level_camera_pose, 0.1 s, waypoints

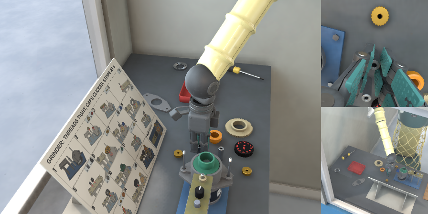R 82 710 692, 0 100 0, 28 0 96, 13. Base. Camera 760, -3 63 78, 100 5 0
R520677423500600500528500596013 B500500500

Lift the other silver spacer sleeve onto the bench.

R520678423500600500528500596030
